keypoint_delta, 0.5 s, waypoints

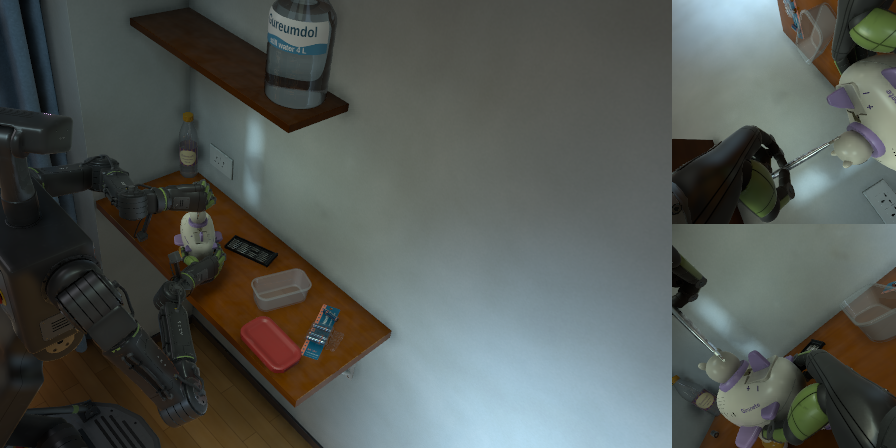R -221 1190 1300, -30 20 93, 95 1 31, 73, tips 15 3 125, 21 93 125, 4 90 125, -12 85 121, -28 104 102. L -216 1002 1332, 22 16 96, -97 -6 23, 0, tips 18 -38 105, 19 -54 107, 7 -45 62, -10 -43 56, -22 -42 50. Base. Camera 1271, 9 62 78, 99 -14 0

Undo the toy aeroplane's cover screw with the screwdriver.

R500500500514500505485500496t503555486i500464496m501480497r500500500l500501499 L500502499496500502504501500t502488495i502515489m500500500r500500500l500500500 B500500500
